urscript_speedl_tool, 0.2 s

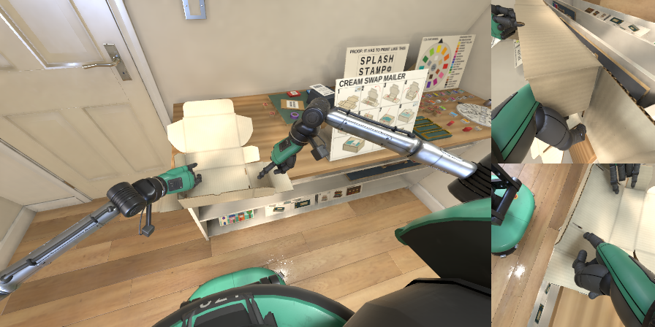R 155 439 324, 41 91 1, -91 41 1, 0, tips 27 84 86, 27 143 97, 5 40 64, -10 38 58, -19 35 100. L -202 488 331, -23 62 75, -97 -9 -23, 24, tips 18 -24 122, 18 -93 124, 6 -33 87, -10 -30 81, -28 -88 109. Base. Head -14 45. Camera 1308, 2 78 63, 100 -3 0

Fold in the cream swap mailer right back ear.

speedl(in_tool([0.160, -0.091, 0.117, -0.78, 0.20, 0.77]), a=5) # right
rq_move(255) # right
set_thumb([0.000, 0.000, 0.000]) # right
set_index([0.000, 0.000, 0.000]) # right
set_middle([0.000, 0.000, 0.000]) # right
set_ring([0.000, 0.000, 0.000]) # right
set_little([0.000, 0.000, 0.000]) # right
speedl(in_tool([0.000, 0.000, 0.000, 0.00, 0.00, 0.00]), a=5) # left
rq_move(196) # left
set_thumb([0.000, 0.000, 0.000]) # left
set_index([0.000, 0.000, 0.000]) # left
set_middle([0.000, 0.000, 0.000]) # left
set_ring([0.000, 0.000, 0.000]) # left
set_little([0.000, 0.000, 0.000]) # left
set_base([0.000, 0.000, 0.00])
set_head([0.00, 0.00])
